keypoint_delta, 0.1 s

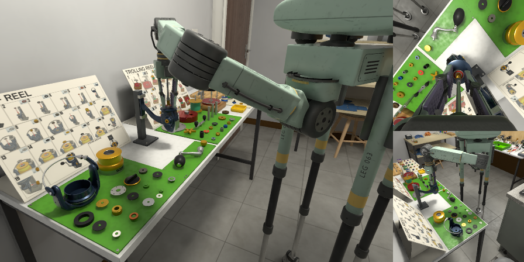R -103 246 819, 0 100 0, -95 0 -32, 23. Base. Camera 431, 0 41 91, 100 -1 0

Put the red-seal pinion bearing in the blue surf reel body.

R500503500495500499505500502 B500500500
